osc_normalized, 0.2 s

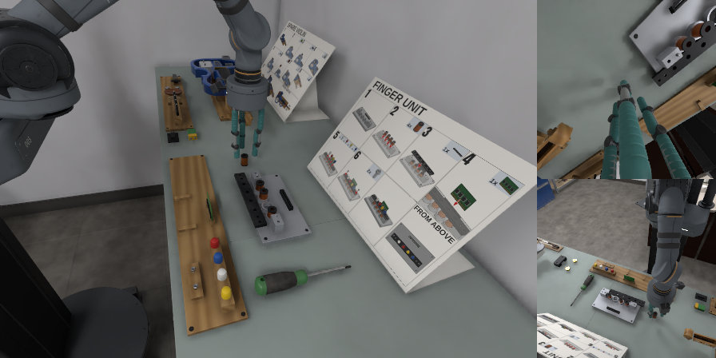R 581 109 52, -1 0 -100, 1 -100 0, 44. Base. Camera 405 -547 493, 29 73 -62, 95 -30 8

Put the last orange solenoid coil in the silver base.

[0.001, -0.001, -0.046, 0.000, 0.000, 0.000, 0.49, 0.000, 0.000, 0.000]
